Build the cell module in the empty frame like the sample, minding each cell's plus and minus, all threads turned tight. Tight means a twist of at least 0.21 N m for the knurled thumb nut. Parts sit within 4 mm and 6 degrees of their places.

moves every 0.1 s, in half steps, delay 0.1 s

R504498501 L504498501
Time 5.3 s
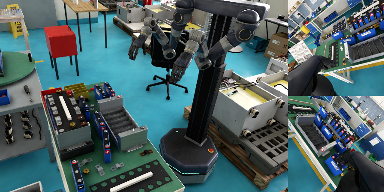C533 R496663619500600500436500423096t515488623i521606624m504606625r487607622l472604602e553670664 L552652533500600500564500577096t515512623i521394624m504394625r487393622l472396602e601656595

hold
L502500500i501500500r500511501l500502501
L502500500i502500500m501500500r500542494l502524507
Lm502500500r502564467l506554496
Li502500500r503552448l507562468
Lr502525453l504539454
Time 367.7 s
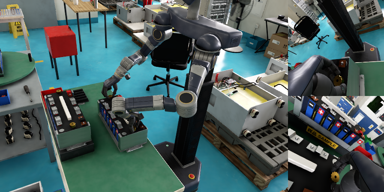C533 R453708557500600498407500463025t508527623i525565624m506569625r491540557l478540552e497676643 L493708484500600499454499411025t524473624i524431625m504436624r491458556l478460551e551643453

R502500500500472500500t505497501i499506501r499499504 L502500502500474500500t493503500i500499500m502495501r500501506l500499504e519502492
R502500502500450500500t505499501i499503501r499501505l500500505 L502498502500450500500l500501505
R502500502500422500500l500500504 L502498500500424502500t496500500
R502498502498412500500t502500500r500501503e448410559 L502498502500412502500m500499500r500500502l500501502e587524487
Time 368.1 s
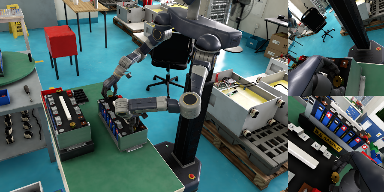C533 R453708557501600499422500437033t513522624i524571625m506571625r490540563l479539557e493667651 L493708484500600499481499402033t517477624i524430625m506430625r491459562l478460556e561646450

R502498502498426500500r500500502l500500502 L502498502502426502500r500500502l500500502
R500498502498446500500t501500500r500500502 L502498502502448502500
R500498500498472500500 L500500500500474500500r499500502
Lr500500502l501501502
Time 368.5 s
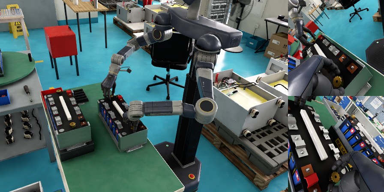C533 R453708558501600499461499408033t514523624i524570625m506571625r490540566l478539559e486654657 L493708484500600500530500405033t515477624i524430625m506429625r491459564l478460558e573649449

L502498502500500500500r500500502l501500501
Ll501500501
Rt500506500i500495500m500495500 Lt500494500i500505500m500506500
Rt500512500i500489500m500489500 L502500500t500493500i500507500
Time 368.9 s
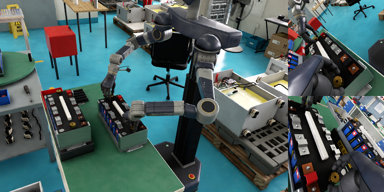C533 R453708557501600499462499407033t515523624i524570625m506571625r490540566l478539559e486654657 L493708484500600500531500405033t515477624i524430625m506429625r490460566l479461560e573649449

R502498502500502500500t500509500i500492500m500492500 L502500498500502500500t500491498i499504499m500504499r500500499l500500499
Rt501508498i500498499m500498499r500500499l500500499 Lt501482495i499506498m500506497r500500497l500500497
R502500500500502500500t502518493i499495497m499495496r500500497l501500497 Lt502477492i498508497m500508496
Rt503528488i498490495m499490494 L501498504500502500500t502477492i499510497m500509496r500500497
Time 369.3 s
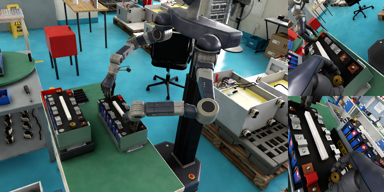C533 R453708558501600499461499408022t515528625i524564625m506565625r490540565l478539559e486655657 L493708484500600500530500405022t516471624i523435625m506435624r490459564l479461558e573649449

Rt503527489r500500497 Lt502476491i499511497m500510496r500500497l501500498
R500498500498502500500t504528490i498488497m500488496r500500497l501501498 L501498504500502502500l501499498
R500496500498508500500i498488497l501500498 L501498504500508502500t502474490i498513496m500512496r500500497l501499498
R502496500500524500500r500500497l500500498 L501496504500526500500t501474490r500500497l500500498e471486498
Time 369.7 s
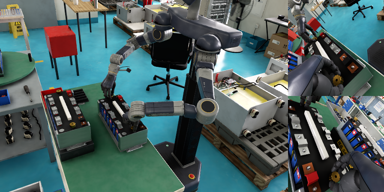C533 R453708558501600498460499409019t514530624i523563625m506565624r490540562l479540556e487655657 L493708484499600500528500404020t516470624i524435625m506436624r491460561l479460555e573649449

R502498500502546500500r500500497l500500498 L501498504500548500500l500500498
R500500498500574500500 L503498504500574500500r499499497l500500498
R498498500500588500500m499487494r500501497l500501498 L503498504500588500500e409474514
R496498503500580500500t512528489i498491496m499486494l500501498 L503498504500576498500t496473490m500510496l500499498
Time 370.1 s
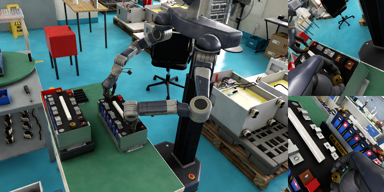C533 R454708557501600498426500432018t507530623i523561624m507566625r490540559l479540553e494669650 L493708484499600500486500401019t520470624i523435625m506437624r490459558l479460553e558645451

R495498505502560502500 L505498503500556498500
R494498509502534502500t513528489i499495498m499484493r500501499l500501499 L507498503500532498500t491474490i499514496m500507497r500499499l500499499
hold
Lt487475490i499515495r500499499
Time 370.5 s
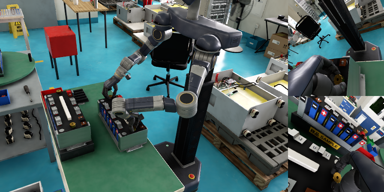C533 R454708556501600498408500461017t509530623i523559623m507567625r490541557l478541552e497675643 L492708484499600501453500412018t524469624i523434625m505439624r490458557l478459551e550643453

Rt514527489m498483493r499501499
Rt510520494i499496499m499488496 Lt491482494i499511497m501504498
Rt503506499i500499500m500496499r500501500 Lt497495498i500503499m500501499
Rt499499500i500501500m500501500r501499500 L507498503498500498500t501501500i500499500m500499500
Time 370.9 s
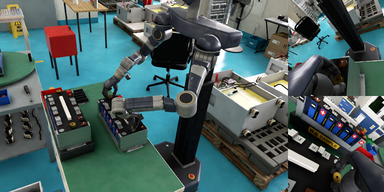C533 R454708556501600498408500461018t510530623i524559624m507567625r490542556l478541551e497675643 L492708484499600501453500412018t524469624i524434625m505439624r490458556l478459551e550643453

R495498507500502502500t499498500i500502500m500502500 Lt501502500i500497500m500498500
Rt500497500i499503500m500503500 L504498501498498500500t500502500i500496500m500496500
R499498506502500500500t500496500i500504500m500505500r500500501 Lt499504500i500495500m500495500r500501501
R501500504502494500500t503495500i499507500m500502500r499499504l500500503 Lt495505500i500498500m501493501r500501502l500501504
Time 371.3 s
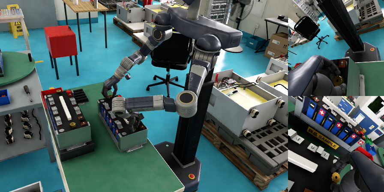C533 R453708557500600498408500462025t509527624i524563624m507570625r491541556l478541551e497675643 L493708484500600500454499411025t524473624i524431625m504436624r490458556l478459551e551643453

R500500502500476500500t505496500i499508500m499500500r499499503l500499503 Lt493504500r500502506l500501503
R500498502498456500500i499506501r500499506l501497504e484464542 L502500500500502500500t493502500r500501505l501502506
R502500502498430500500i500502501l501498505 Lm501499500l501501504
R504500501500412500500t502500501l500500503 Lt497500500i500499500m501499500r500500502l500500503
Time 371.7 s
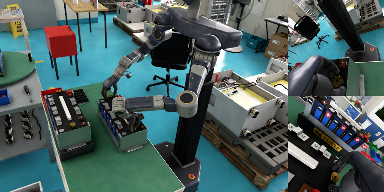C533 R453708557501600499420500440034t513522624i523571625m506571625r490540561l479539555e493667651 L493708484500600500453500412033t517477624i524430625m505430625r490460562l479460556e551643453

R502498502498422502500r500500502l500500503 L500498502r500500502l500500502
R500496500496444503500r499500502 Lr500500502
R500498500498470500500e477462507 Lr500500502
Rr500500502l500500501 Lr500500502l501500501
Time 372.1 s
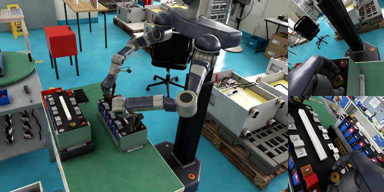C533 R453708558500600499460499408033t515522625i523570625m506571625r490540565l479539559e485654657 L493708484500600500453500412034t515477624i524429625m506429625r490460564l478461559e551643453

Lr500500502
hold
Rt500506500i500496500m500496500
R504498501t500512500i500489500m500488500
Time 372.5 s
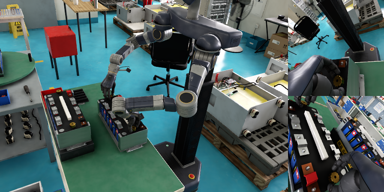C533 R453708557500600498461499408031t515523625i523570625m506570625r490540566l478539559e485653657 L493708484500600500453499412034t515477624i524429625m506429625r490460566l479461560e551643453

Rt501509498i500496499m500496499r500500499
R504498501500502500500t502517495i499493498m500494497r500500497l501500498
Rt503527489i498491496m499490494
Rt503527489i498488496m499488494r500500497l501501497
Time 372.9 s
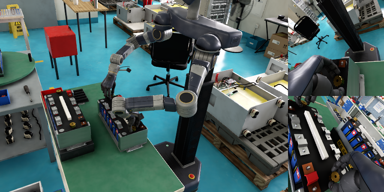C533 R453708558501600499461499408020t515530624i523565625m506566625r490540564l479539558e486654657 L493708484500600500453499412034t515477624i524429625m506429625r490460566l479461560e551643453

R502496498500502500500t503527490i498487496m499486495r500500497
Rl501500498
R502496498500504500500r500500497l500500498
R502498498500520500500t503527489r500500497l500500498
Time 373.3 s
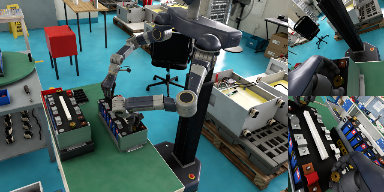C533 R453708558501600499459499409019t515530624i523564625m505565625r491540561l479540555e486654657 L493708484500600500453499412034t515477624i524429625m506429625r490460566l479461560e551643453

R502498498500542500500
R502498500500568500500t504528489r500501497l500501498
R500498500500588500500
R498496500500582500500t510527490m500486494l500501498
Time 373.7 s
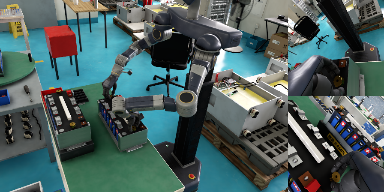C533 R454708557501600498422500437018t506531623i523561624m506566625r491541558l479541553e494668651 L493708484500600500453499412034t515477624i524429625m506429625r490460566l479461560e551643453

R496496503502564500500e512546445
R497496505502538500500t518527490i499492497m499484493r499501499l500501498
Rt520527490
hold
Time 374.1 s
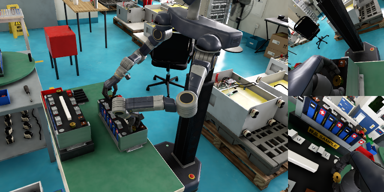C533 R454708556501600498407500463017t510531624i524559624m506567625r490541556l478542551e496674643 L493708484500600500453500412034t515477624i524429625m506429625r490460566l479461560e551642453

Ri498494498m499483492r500502499
Rt509522492i498495498m500486494r500501500
Rt495505498i500499499m500494498
R496498511500500502500t488490503i501502501m500501501r500499500
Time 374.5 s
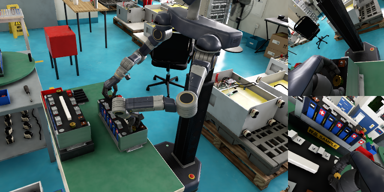C533 R454708556501600498407500463008t524539621i523558623m506567625r490543556l478542551e496674643 L493708484500600500453500412034t515477624i524429625m506429625r490460566l479461560e551643453

Rt488489502i501503500m500503500r500499500
Rt491490502i501505501m500504500
R498500509502498500500t492494500i500505500m500505500
R499500506502494500500t497493500i500507501m500504500r500500503l500500503
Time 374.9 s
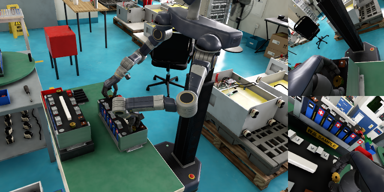C533 R453707557500600498407500463025t514527624i525563624m506571625r490542556l478542551e496674643 L493708484500600500453499412034t515477624i524429625m506429625r490460566l479461560e551643453

R502500502500478500500t499494500i499508501m500501500r500499504l500499503
R504500499500460500500t502497500i499507501m500499500r500499507l501498506
R504500501500434502500i499503501m500498500l500499503
R502500502500412502500r500500504
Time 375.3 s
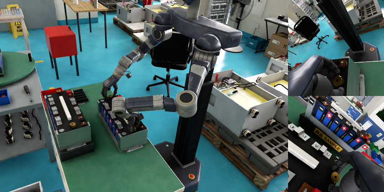C533 R453708557501600499418500443034t513522624i524571625m506572625r490540562l479540555e495671647 L493708484500600500453500412034t515477624i524429625m506429625r490460566l479461560e551643453

R500498502498418500500i500499500r500500502l500500502e448408545
R500496502498438500500r500500502
R500498500498464500500r500500502
R502498500498486500500l500500502
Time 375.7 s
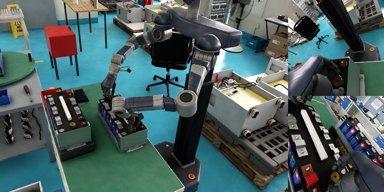C533 R453708558500600499459499409033t514522624i523570625m506571625r490540565l478540558e486654657 L493708484500600500453499412034t515477624i524429625m506429625r490460566l479461560e551642453

R504498499
hold
Rl501499501
hold
Rt501506501i500493500m500493500
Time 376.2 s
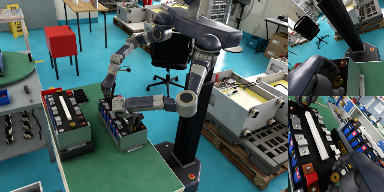C533 R453708557500600498462499407033t514522624i523570625m506571625r490540566l479539560e485652657 L493708484500600500453499412034t515477624i524429625m506429625r490460566l479461560e551642453

R502500502500502500500t501511501i500489500m500489500
Rt501511500i500492500m500492500
Rt500499500i500494500m500498500
R502500502500502500500t501510496i499496498m500495497r500500499l500500499
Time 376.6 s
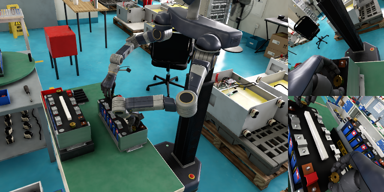C533 R453708557500600498461499408022t515527625i524563626m506565626r490540566l479539560e485653657 L493708484500600500453499412034t515477624i524429625m506429625r490460566l479461560e551642453

Rt502521493i498491497m500489495r500500497l500500497
R502500502t503532488i498486495m499485493
R502498500500502500500i498486495r500500497l501500497
R502498500500508500500r500500497l501501497
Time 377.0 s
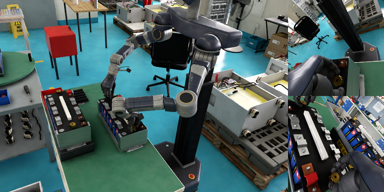C533 R453708558501600498460499408019t515529624i524562625m506564625r490540563l479539557e485653657 L493708484500600500453499412034t515477624i524429625m506429625r490460566l479461560e551642453

R502498500500526500500
R502500500500548500500r500500497l500500498
R500500500502574500500r500500497l500500498
R498498500502588500500e533582442
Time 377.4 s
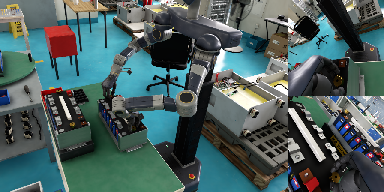C533 R454708557501600499431500428018t509530624i524561625m505564625r491540560l479540554e491664653 L493708484500600500453499412034t515477624i524429625m506429625r490460566l479461560e551642453

R498498502500578500500t511529489m500484493r500501497l500501498
R496498503500556500500t515529489m500482492
R497498505500528500500t519529489
Rt522529489i498492497r499501499l500501499
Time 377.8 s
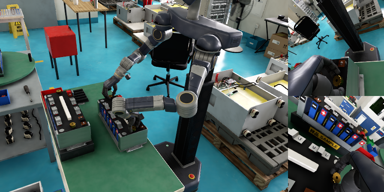C533 R453708556501600498407500462016t502531623i524557624m508565625r491541557l479541552e496674644 L493708484500600500453500412034t515477624i524429625m506429625r490460566l479461560e551643453

hold
R499498506502502502500t524530489m497481492r499501499
hold
Rt525530488i496490496m498481491r500501499
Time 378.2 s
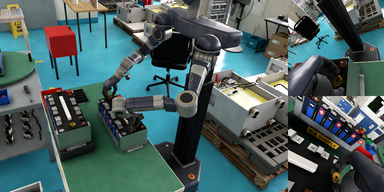C533 R453708557500600498407500462016t504530623i525558624m506565626r490542556l478541551e496674644 L493708484500600500453500412034t515477624i524429625m506429625r490460566l479461560e551643453

Rt514520494i497493497m500488495r500501500
Rt503505499i499497499m501498499r500500501
Rt496499499i500497499m501504501r500499500
Rt497498499i500499499m501505501
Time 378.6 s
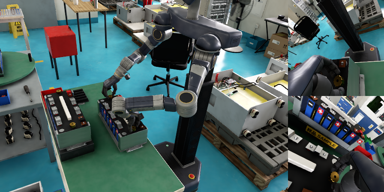C533 R453708558500600498407500463019t506529623i526562625m506564625r490542557l478541551e496674644 L493708484500600500453499412034t515477624i524429625m506429625r490460566l479461560e551643453

Rt498497499i500501499m501506500
Rt501495500i500505499m500506500r500500501l500500501
R502498502t506493501i500509500r500499502l500500503
Rt508496502i499508501m500502500r500499506l500499503
